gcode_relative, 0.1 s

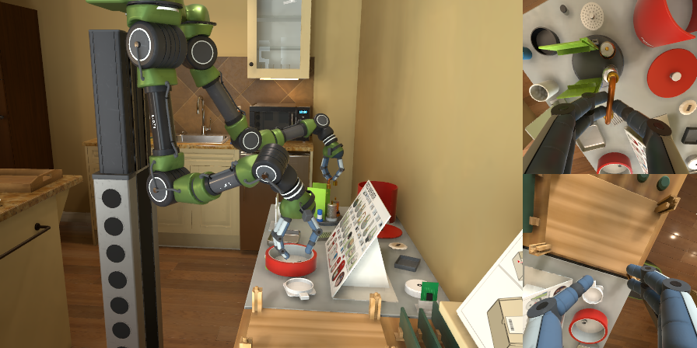R 464 -359 222, 0 0 -100, -92 -40 0, 46, tips 0 -32 145, 12 31 147, -12 32 147. L 600 468 214, 0 0 -100, 89 -46 0, 4, tips 0 11 146, 12 -10 147, -12 -11 147. Base. Camera 474 -1383 656, -9 97 -23, 100 10 1

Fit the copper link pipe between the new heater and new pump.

T1 G91 G1 X0.0 Y0.0 Z0.0 A0.0 B0.0 C0.0 S46.7
T2 G91 G1 X3.8 Y12.5 Z-6.2 A-0.3 B-0.4 C2.9 S0.0
